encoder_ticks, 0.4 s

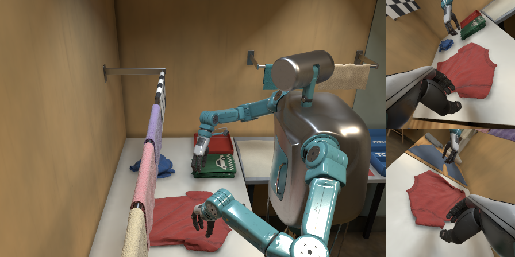R joints 39 53 -39 119 70 -68 -13, 429 -187 132, 0 -1 -100, 50 87 -1, 30, tips 15 24 125, 21 69 125, 4 70 125. L joints 37 59 -38 119 74 -64 -16, 426 216 133, 0 0 -100, -52 85 0, 30, tips 15 -24 124, 21 -70 126, 4 -70 125. Torso joints 312. Base. Camera 467 1136 986, 0 -89 -45, -100 0 0
2495,2647,1599,3398,2844,1278,1901,30,15,24,125,21,69,125,4,70,125,2469,2714,1619,3400,2891,1321,1869,30,15,-24,124,21,-70,126,4,-70,125,312,0,0,2048

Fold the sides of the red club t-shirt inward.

2496,2589,1546,3316,2881,1289,1721,32,15,23,125,21,70,125,4,71,125,2472,2653,1570,3318,2932,1319,1681,32,15,-23,124,21,-71,126,4,-71,125,312,0,0,2048
